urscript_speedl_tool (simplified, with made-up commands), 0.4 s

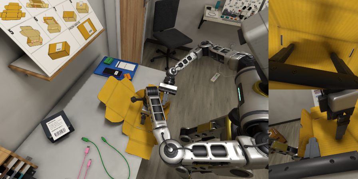R 212 717 517, -27 47 -84, -95 0 30, 0. L 102 755 461, -4 100 1, 33 0 94, 110. Base. Camera 770, 3 75 66, 100 -5 0

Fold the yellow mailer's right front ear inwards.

right: speedl(in_tool([-0.066, 0.044, -0.153, -0.05, -0.22, -0.06]), a=5)
right: rq_move(255)
left: speedl(in_tool([-0.009, 0.004, -0.016, -0.01, 0.00, 0.11]), a=5)
left: rq_move(0)
set_base([0.000, 0.000, 0.000])
